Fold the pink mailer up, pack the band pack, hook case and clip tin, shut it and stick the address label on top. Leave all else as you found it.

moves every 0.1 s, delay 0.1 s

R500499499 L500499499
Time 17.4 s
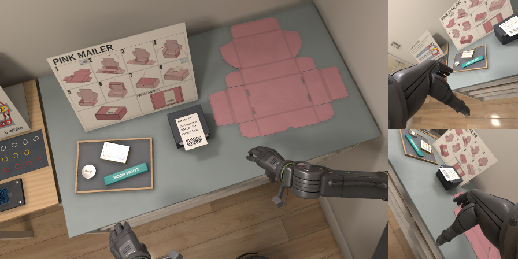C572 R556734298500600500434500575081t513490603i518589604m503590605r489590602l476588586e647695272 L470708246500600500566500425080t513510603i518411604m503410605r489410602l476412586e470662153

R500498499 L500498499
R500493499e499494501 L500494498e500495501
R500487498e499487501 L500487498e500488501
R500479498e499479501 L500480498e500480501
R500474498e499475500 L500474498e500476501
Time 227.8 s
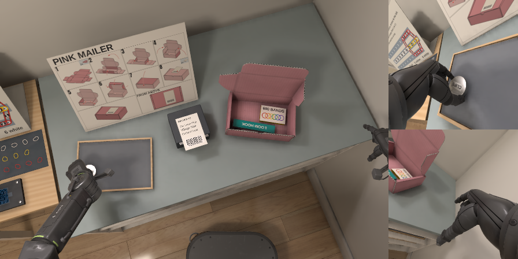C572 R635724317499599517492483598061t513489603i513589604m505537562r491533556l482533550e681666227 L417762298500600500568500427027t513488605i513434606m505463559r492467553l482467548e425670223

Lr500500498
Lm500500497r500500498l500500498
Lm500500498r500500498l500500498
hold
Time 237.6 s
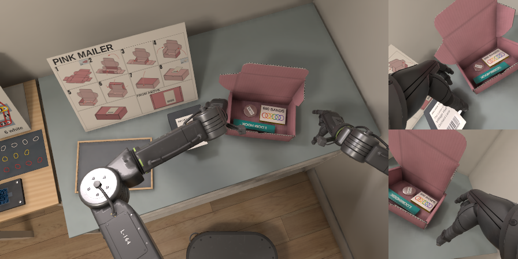C572 R600733331476597504511499599061t513489603i513589604m505537562r491533556l482533550e666682257 L528726335516598490490491401075t513508604i518414605m505428605r491466556l482467550e456678272

Lm500489499
hold
hold
hold
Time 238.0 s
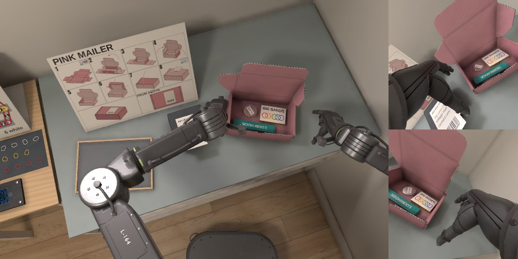C572 R600733331476597504511499599061t513489603i513589604m505537562r491533556l482533550e666682257 L528726335516598490490491401080t513511603i520411604m505411605r491466556l482467550e456678272

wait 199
R494500505 L495502509498500498500
R488502513e487502516 L490505520496500497500
R483508525 L483510536492499496500
R481516534 L478512548491499495500
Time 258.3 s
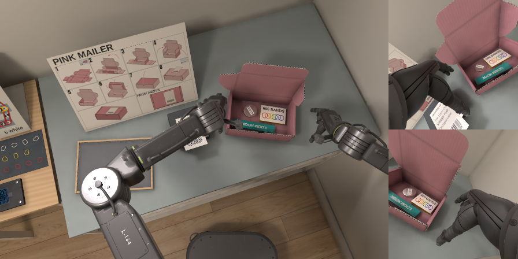C572 R597734335476597503511499599061t513489603i513589604m505537562r491533556l482533550e662682261 L525728340519597485490487401080t513511603i520411604m505411605r491466556l482467550e458678273

R483528531500500500500 L478510557492499495500
R486536523 L483507557495499496500
R491536511 L495503545
R496530503 L508500528e537496518
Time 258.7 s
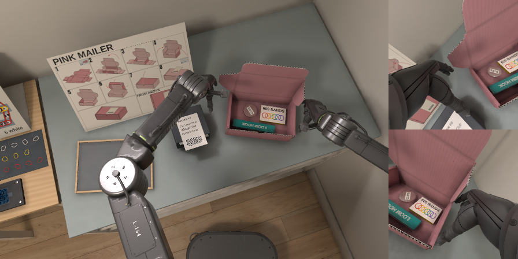C572 R592745345476597503511500599061t513489603i513589604m505537562r491533556l482533550e653688267 L519731359524594477490479403080t513511603i520411604m505411605r491466556l482467550e470679280

R499522499 L515498513
R500515498 L516498501
R499512498 L509502484505500500500
L503505468509500499500
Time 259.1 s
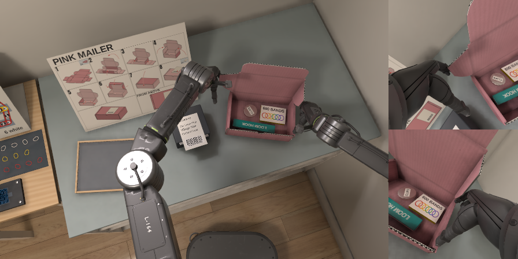C572 R591749345476597503511499599062t514488603i513590604m505537562r491533556l482533550e652690267 L524731361524595479490481402080t513511603i520411604m505411605r491466556l482467550e474678282

L502509460514500498500
Rt498503501 L507510460517500498500
L518509467520501499500
Rt499504501 L529507475522501501500
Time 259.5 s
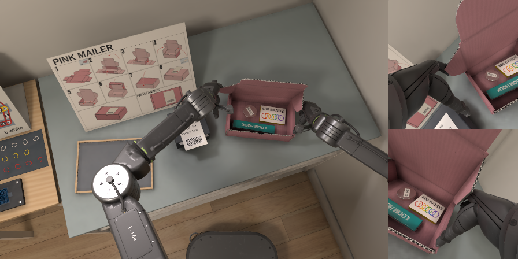C572 R591749345476597503511500599063t512487602i514590604m505537562r491533556l482533550e652690267 L525734349525597498491500400080t513511603i520410604m505411605r491466556l482467550e460682273

Ri499499500 L538505485523500503500i500502501
Rt499507502 L542504495523499504500e520524502
Rt499509503 L544504506523499505500e531523507
Rt501510504 L542506514520499505500
